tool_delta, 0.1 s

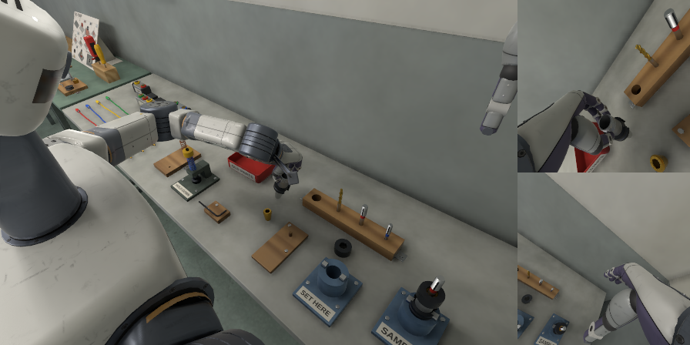R 273 190 309, 0 100 0, 71 0 71, 96, tips 15 -12 123, 21 106 124, 4 106 125, -13 107 122, -28 104 102. L 22 563 611, -19 95 23, -78 0 -62, 21, tips 16 -29 124, 25 -68 125, 6 -61 124, -10 -42 56, -22 -42 51. Camera 674, -6 66 75, 100 8 0

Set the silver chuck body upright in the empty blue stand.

R500500500 L496501489501513500485t500483495i497512496m501504498r500500500l501500500
